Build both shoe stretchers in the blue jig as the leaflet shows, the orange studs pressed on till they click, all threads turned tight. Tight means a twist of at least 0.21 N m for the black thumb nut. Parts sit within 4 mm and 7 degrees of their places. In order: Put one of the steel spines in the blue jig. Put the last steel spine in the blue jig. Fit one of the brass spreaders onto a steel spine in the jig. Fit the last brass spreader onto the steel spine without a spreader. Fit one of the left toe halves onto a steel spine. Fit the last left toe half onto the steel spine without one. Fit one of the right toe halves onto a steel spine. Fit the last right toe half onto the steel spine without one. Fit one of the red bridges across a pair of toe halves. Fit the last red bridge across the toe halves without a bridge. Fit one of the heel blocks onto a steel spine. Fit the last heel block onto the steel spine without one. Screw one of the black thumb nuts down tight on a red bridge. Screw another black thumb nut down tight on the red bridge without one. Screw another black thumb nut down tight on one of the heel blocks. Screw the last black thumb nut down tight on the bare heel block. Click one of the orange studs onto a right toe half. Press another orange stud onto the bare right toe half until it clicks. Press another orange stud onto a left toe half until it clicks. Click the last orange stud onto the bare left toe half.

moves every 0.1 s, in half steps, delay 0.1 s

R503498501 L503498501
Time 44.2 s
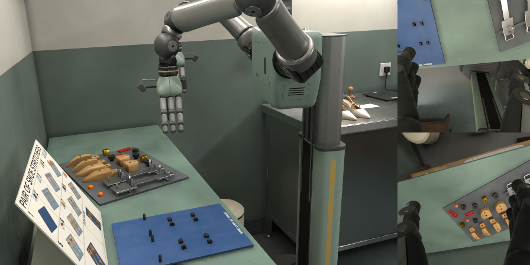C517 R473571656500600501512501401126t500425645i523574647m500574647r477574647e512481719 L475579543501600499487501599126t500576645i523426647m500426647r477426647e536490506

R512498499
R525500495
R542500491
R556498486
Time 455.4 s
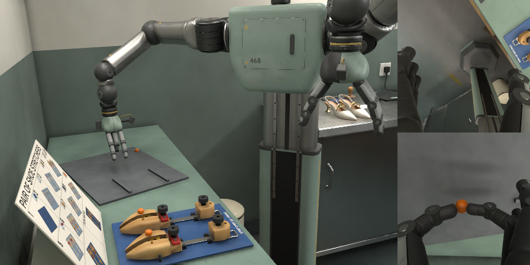C517 R413625606502600498548497412011t500482629i523578645m500511631r477580644e450515660 L572557446501600500411501545126t500576645i523426647m500426647r477426647e638467475

R540494400500492500500r500497501
R541494397497490499500e454516451
R541492397499492498500e454518444
R539492398500492500500
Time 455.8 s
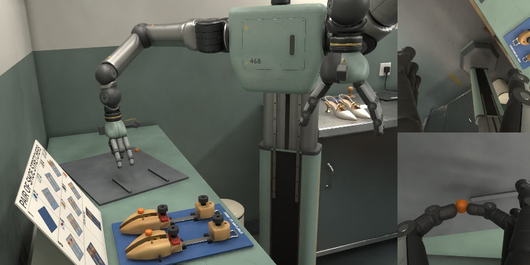C517 R421624586503600498553497415011t500482629i523578645m500511631r477578645e440518649 L572557446501600500411501545126t500576645i523426647m500426647r477426647e638468476

R540492400500492500500
R542492399499492498500
R542492399499490498500
R541492397498490501500
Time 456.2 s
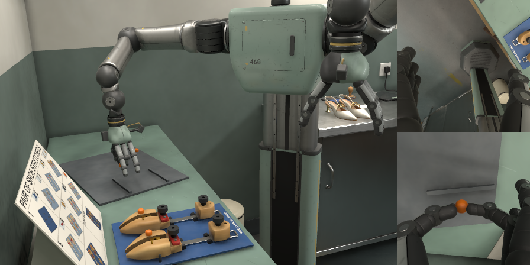C517 R429623564503600498558497419011t500482629i523578645m500511631r477578645e430520632 L572557446501600500411501545126t500576645i523426647m500426647r477426647e638468476

R541494397498492501500
R541494397500492500500
R541492397500492500500e478504389
R539492398500492500500e485498386
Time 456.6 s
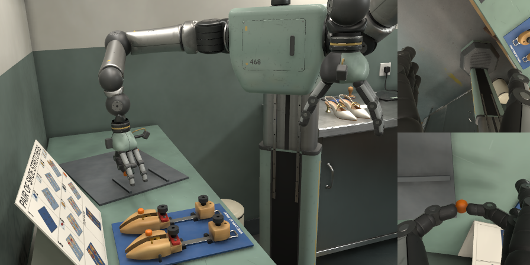C517 R437622541503600498563497423011t500482629i523578645m500511631r477578645e424522609 L572557446501600500411501545126t500576645i523426647m500426647r477426647e638468476

R539492398498492501500
R541492397500492500500
R542492399500490500500
R540492400498490501500
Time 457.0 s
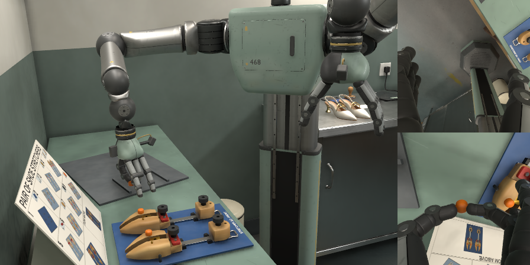C517 R445620518503600499568497427011t500482629i523578645m500511631r477578645e424522585 L572557446501600500411501545126t500576645i523426647m500426647r477426647e638468476

R539492401498492501500
R539492398500492500500
R539492398499492498500
R540492400497492499500e545494399
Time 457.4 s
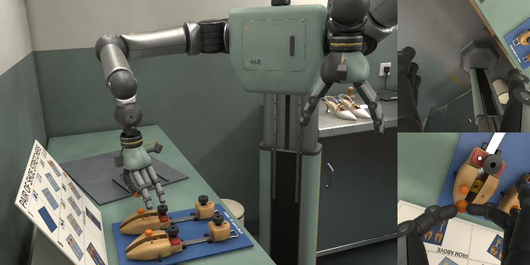C517 R454619496503600499573497431011t500482629i523578645m500511631r477578645e430523562 L572557446501600500411501545126t500576645i523426647m500426647r477426647e638468476

R540494400498492501500e555480399
R539496401498490501500e563482397
R537504402498490501500
R533514410498492501500
